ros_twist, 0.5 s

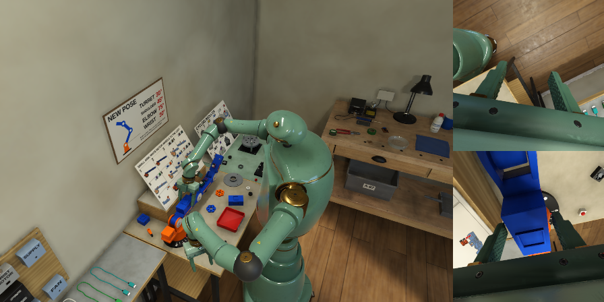R 517 -80 154, 14 28 -95, -89 45 0, 68. L 398 337 231, -12 24 -96, 91 42 -1, 63. Base. Camera 285 1020 1354, 1 -79 -62, -100 -1 -1

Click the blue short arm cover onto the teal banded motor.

right_twist: {linear: {x: 0.001, y: 0.000, z: 0.038}, angular: {x: 0.00, y: 0.00, z: 0.00}}
right_gripper: {position: 0.068}
left_twist: {linear: {x: 0.000, y: 0.000, z: 0.000}, angular: {x: 0.00, y: 0.00, z: 0.00}}
left_gripper: {position: 0.063}
cmd_vel: {linear: {x: 0.000, y: 0.000}, angular: {z: 0.000}}
